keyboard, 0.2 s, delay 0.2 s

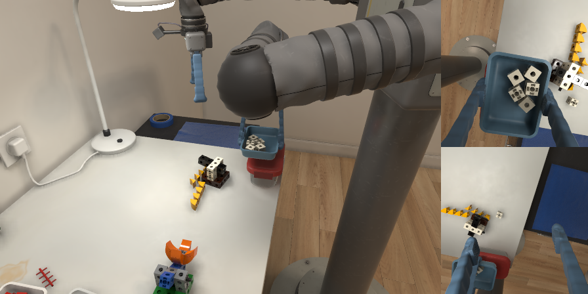R -72 329 820, 0 100 0, -16 0 99, 124. L 99 430 692, -3 99 -16, -97 1 23, 89. Camera 553, -1 54 84, 100 2 0

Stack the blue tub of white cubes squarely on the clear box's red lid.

L> d9 f6 w8 x6
